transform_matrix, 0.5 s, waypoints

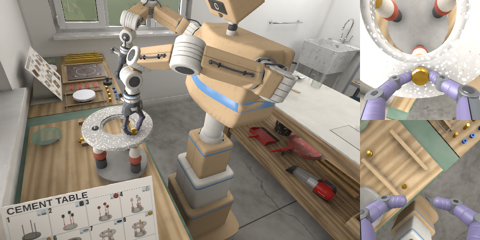R 367 -417 1104, 15 -15 -98, -70 -71 0, 37, tips 0 -27 130, 0 27 130. L 416 9 1064, 0 -1 -100, -88 -47 0, 24, tips 0 21 146, 0 -20 146. Base. Camera 573 700 1634, -38 -72 -59, -91 41 8
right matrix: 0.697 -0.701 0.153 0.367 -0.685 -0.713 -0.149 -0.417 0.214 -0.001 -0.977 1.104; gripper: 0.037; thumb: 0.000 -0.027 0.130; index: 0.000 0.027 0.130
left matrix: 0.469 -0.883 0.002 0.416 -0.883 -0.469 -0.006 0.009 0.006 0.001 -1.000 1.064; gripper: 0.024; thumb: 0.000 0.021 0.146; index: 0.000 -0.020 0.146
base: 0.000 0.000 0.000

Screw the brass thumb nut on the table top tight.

right matrix: 0.696 -0.701 0.154 0.367 -0.685 -0.713 -0.149 -0.417 0.214 -0.002 -0.977 1.104; thumb: 0.000 -0.028 0.130
left matrix: 0.470 -0.883 0.002 0.416 -0.883 -0.470 -0.006 0.008 0.007 0.001 -1.000 1.066; gripper: 0.038; thumb: 0.000 0.028 0.146; index: 0.000 -0.027 0.146
base: 0.000 0.000 -0.001
